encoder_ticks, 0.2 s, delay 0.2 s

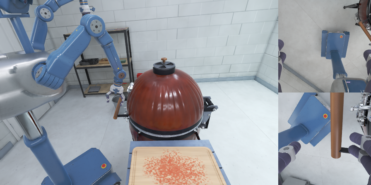R joints 135 8 117 11 -30 30, 415 -204 967, -22 21 -95, 68 -67 -30, 80, tips 0 -49 145, 12 49 146, -12 48 146. L joints 156 0 47 0 -108 90, 550 225 1460, 0 0 -100, 0 -100 0, 126, tips 0 75 145, 12 -74 147, -12 -74 147. Torso joints 826. Camera 8 -977 1522, 56 66 -50, 73 -67 -8
3583,2137,3383,2168,1702,2388,80,0,-49,145,12,49,146,-12,48,146,3823,2049,2578,2048,814,3072,126,0,75,145,12,-74,147,-12,-74,147,826

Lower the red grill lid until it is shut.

3655,2135,3429,2156,1675,2410,81,0,-49,145,12,48,146,-12,49,147,3822,2049,2576,2048,813,3072,126,0,75,145,12,-74,147,-12,-74,147,826
